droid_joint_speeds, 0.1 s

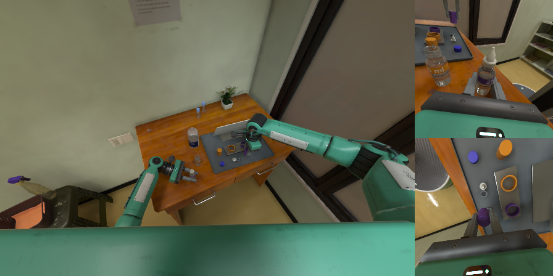R joints 56 41 -79 93 -116 80 -49, 571 -222 95, -1 0 -100, 98 20 -1, 27. L joints 7 8 -10 77 80 -89 81, 464 57 21, -17 -93 -33, -98 18 -1, 31. Torso joints 725. Base. Head -1 52. Camera 130 -2 776, 62 -1 -79, -2 -100 0

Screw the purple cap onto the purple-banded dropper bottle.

[0.18, -0.30, -0.23, 0.21, 0.02, 0.14, -0.99, 0.82, 0.00, 0.00, 0.00, 0.00, 0.00, 0.00, 0.00, 0.76, 0.000, 0.000, 0.000, 0.00, 0.00, 0.00]
